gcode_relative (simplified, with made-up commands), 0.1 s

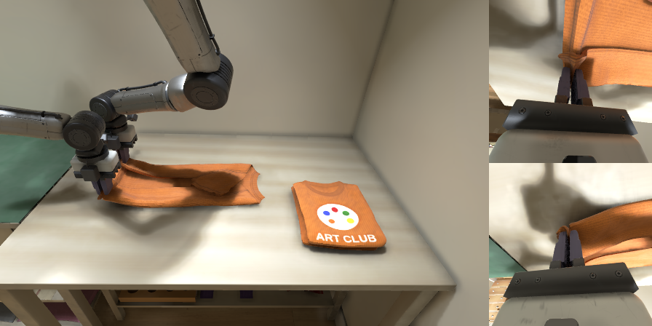R 171 47 841, -1 2 -100, 52 -85 -2, 4. L 46 -28 841, -1 2 -100, 53 -85 -2, 7. Base. Camera -249 -606 1308, 73 38 -57, 48 -88 3

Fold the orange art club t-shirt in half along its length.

T1 G91 G1 X1.8 Y-3.3 Z6.4 A0.3 B0.3 C0.0 S6.0
T2 G91 G1 X2.0 Y-3.4 Z6.5 A0.2 B0.3 C0.0 S0.0
